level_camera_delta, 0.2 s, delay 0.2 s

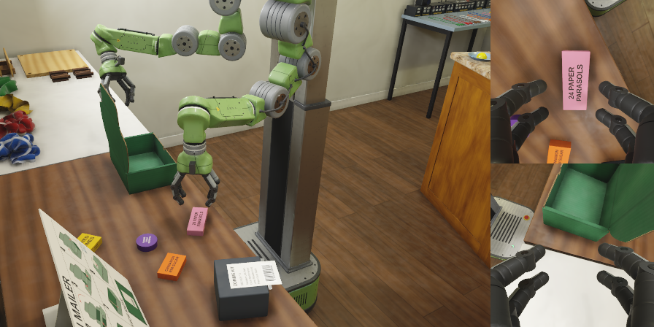R -437 636 1537, 29 77 -57, -70 -23 -67, 59, tips 18 -38 147, 18 38 147, -18 38 146, -18 -37 147. L -117 712 1040, -1 100 0, 100 1 -7, 59, tips 18 38 147, 18 -37 147, -18 -37 147, -18 37 146. Base. Camera 800, 2 50 87, 100 -3 0

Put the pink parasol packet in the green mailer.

R501500501500500499501t500500500i500500500m500500500r500500500 L507502501500498498499i500500500m500500500r500500500 B500500500
